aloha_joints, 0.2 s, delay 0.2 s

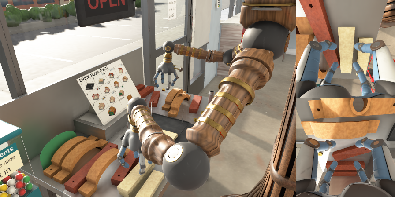R joints 54 51 -70 85 46 -96 -26, 750 -395 134, 10 0 -99, 70 71 7, 92, tips 0 -56 179, 56 0 179, 0 56 179, -56 0 179. L joints 83 63 -113 121 53 -85 91, 497 358 80, 4 0 -100, -70 -71 -3, 84, tips 0 52 179, 52 0 179, 0 -52 179, -52 0 179. Torso joints 452. Base. Camera 20 1020 787, 48 -76 -43, -86 -51 -4
[1.444, 1.097, -1.966, 2.116, 0.933, -1.485, 1.583, 0.43, 0.000, 0.052, 0.179, 0.052, 0.000, 0.179, 0.000, -0.052, 0.179, -0.052, 0.000, 0.179, 0.941, 0.887, -1.227, 1.490, 0.807, -1.680, -0.456, 0.47, 0.000, -0.056, 0.179, 0.056, 0.000, 0.179, 0.000, 0.056, 0.179, -0.056, 0.000, 0.179, 0.452, 0.000, 0.000, 0.000]

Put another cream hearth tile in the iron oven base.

[1.444, 1.074, -1.993, 2.082, 0.903, -1.460, 1.570, 0.43, 0.000, 0.051, 0.179, 0.052, 0.000, 0.179, 0.000, -0.052, 0.179, -0.052, 0.000, 0.179, 0.941, 0.887, -1.227, 1.490, 0.807, -1.680, -0.456, 0.47, 0.000, -0.055, 0.179, 0.056, 0.000, 0.179, 0.000, 0.056, 0.179, -0.056, 0.000, 0.179, 0.452, 0.000, 0.000, 0.000]
